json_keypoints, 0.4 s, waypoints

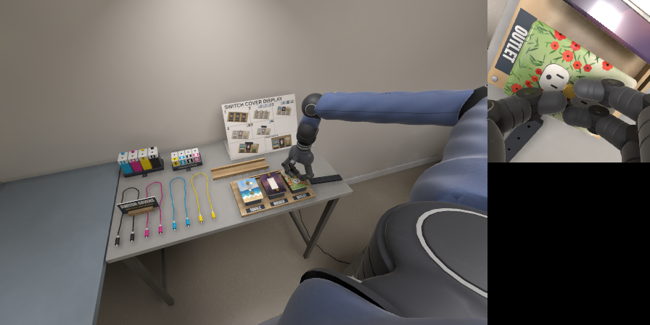R 559 -613 921, 0 0 -100, 97 24 0, 1, tips 0 -14 158, 15 14 161, -15 5 157. Base. Head -32 43. Camera 125 -55 1636, 62 -38 -69, -53 -85 0
{"arm": {"points": [558.2, -612.8, 1040.6, 548.7, -615.3, 920.6, 568.7, -610.4, 920.6], "thumb": [0.0, -13.8, 158.1], "index": [15.2, 14.0, 160.8], "middle": [-15.2, 4.7, 157.4]}, "base": [0.0, 0.0, 0.000], "head": [-0.557, 0.750]}

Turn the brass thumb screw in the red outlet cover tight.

{"arm": {"points": [551.8, -610.6, 1041.0, 543.5, -605.4, 921.0, 560.9, -615.6, 921.1], "thumb": [0.0, -7.9, 154.8], "index": [15.2, 6.2, 157.2], "middle": [-15.2, 4.4, 157.7]}, "base": [0.0, 0.1, 0.000]}
